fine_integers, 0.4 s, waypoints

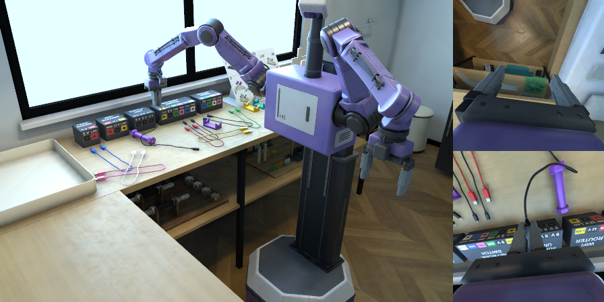R 329 -694 159, 0 -5 -100, 100 3 -1, 11. L 329 486 278, 0 0 -100, 0 100 0, 94. Base. Camera 1187 921 801, -56 -70 -45, -78 62 0
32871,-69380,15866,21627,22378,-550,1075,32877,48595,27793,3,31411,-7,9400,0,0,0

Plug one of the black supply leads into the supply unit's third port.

32846,-71210,7055,21606,22287,-589,0,32881,48612,27776,4,31408,5,9400,1,0,-1
